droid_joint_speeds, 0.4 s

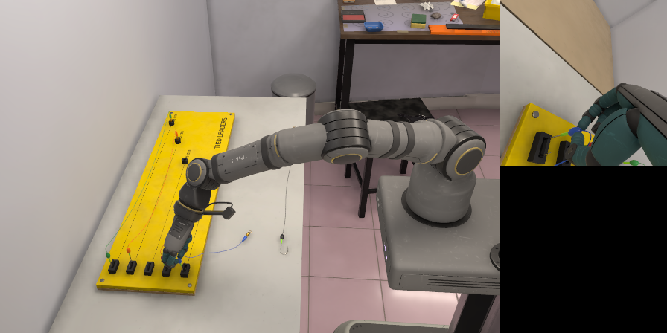R joints -28 65 -37 69 -94 -50 70, 635 138 77, 19 -9 -98, 43 90 0, 0, tips 15 28 91, 16 45 92, 6 36 62. Torso joints 590. Base. Camera 364 853 935, 10 -77 -63, -99 -10 -4

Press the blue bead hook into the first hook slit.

[0.00, -0.01, 0.00, 0.02, 0.01, 0.00, -0.02, 1.00, 0.000, 0.014, -0.008, -0.001, -0.005, -0.007, 0.000, 0.000, -0.007, 0.000, 0.000, 0.000, 0.000]
